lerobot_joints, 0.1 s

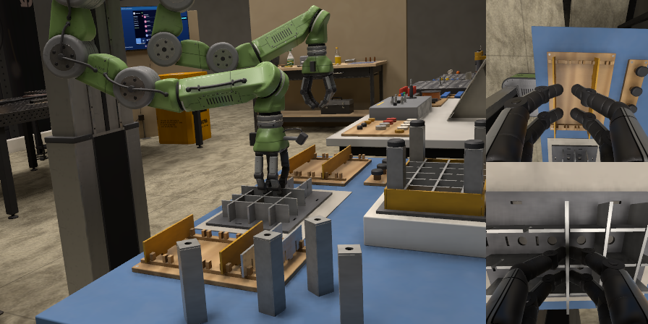R joints -22 -14 63 46 139 118 -110, 471 -47 51, 0 -2 -100, 3 -100 2, 0, tips 19 -6 145, 18 7 145, -18 7 145, -18 -6 145. L joints 33 -17 82 49 118 151 -96, 425 425 195, 0 0 -100, 100 0 0, 10, tips 19 13 147, 18 -13 146, -18 -12 146, -18 13 147. Torso joints 793. Base. Camera 988 -1152 385, -46 86 -21, 89 46 -7
{"right_j1.pos": -21.8, "right_j2.pos": -13.6, "right_j3.pos": 63.2, "right_j4.pos": 45.6, "right_j5.pos": 139.1, "right_j6.pos": 117.8, "right_j7.pos": -109.7, "right_grip.pos": 0, "right_thumb_x.pos": 18.6, "right_thumb_y.pos": -5.6, "right_thumb_z.pos": 145.3, "right_index_x.pos": 18.4, "right_index_y.pos": 7.3, "right_index_z.pos": 145.2, "right_middle_x.pos": -18.4, "right_middle_y.pos": 6.8, "right_middle_z.pos": 145.1, "right_ring_x.pos": -18.4, "right_ring_y.pos": -6.2, "right_ring_z.pos": 145.2, "left_j1.pos": 33.4, "left_j2.pos": -17.4, "left_j3.pos": 82.4, "left_j4.pos": 48.9, "left_j5.pos": 117.5, "left_j6.pos": 150.7, "left_j7.pos": -95.8, "left_grip.pos": 8, "left_thumb_x.pos": 18.6, "left_thumb_y.pos": 12.8, "left_thumb_z.pos": 146.6, "left_index_x.pos": 18.4, "left_index_y.pos": -12.9, "left_index_z.pos": 146.5, "left_middle_x.pos": -18.4, "left_middle_y.pos": -12.3, "left_middle_z.pos": 146.2, "left_ring_x.pos": -18.4, "left_ring_y.pos": 12.7, "left_ring_z.pos": 146.7, "t1.pos": 793.1, "forward.pos": 0.0, "left.pos": 0.0, "turn_left.pos": 0.0}

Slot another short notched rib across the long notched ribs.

{"right_j1.pos": -21.8, "right_j2.pos": -13.5, "right_j3.pos": 62.5, "right_j4.pos": 45.7, "right_j5.pos": 139.6, "right_j6.pos": 116.9, "right_j7.pos": -109.2, "right_grip.pos": 0, "right_thumb_x.pos": 18.5, "right_thumb_y.pos": 24.4, "right_thumb_z.pos": 124.3, "right_index_x.pos": 18.4, "right_index_y.pos": -34.4, "right_index_z.pos": 111.1, "right_middle_x.pos": -18.4, "right_middle_y.pos": -35.1, "right_middle_z.pos": 112.1, "right_ring_x.pos": -18.4, "right_ring_y.pos": 34.9, "right_ring_z.pos": 111.8, "left_j1.pos": 33.4, "left_j2.pos": -17.4, "left_j3.pos": 82.4, "left_j4.pos": 48.9, "left_j5.pos": 117.5, "left_j6.pos": 150.7, "left_j7.pos": -95.8, "left_grip.pos": 8, "left_thumb_x.pos": 18.6, "left_thumb_y.pos": 12.1, "left_thumb_z.pos": 146.4, "left_index_x.pos": 18.4, "left_index_y.pos": -12.7, "left_index_z.pos": 146.6, "left_middle_x.pos": -18.4, "left_middle_y.pos": -11.7, "left_middle_z.pos": 146.0, "left_ring_x.pos": -18.4, "left_ring_y.pos": 12.2, "left_ring_z.pos": 146.7, "t1.pos": 793.1, "forward.pos": 0.1, "left.pos": 0.1, "turn_left.pos": 0.0}
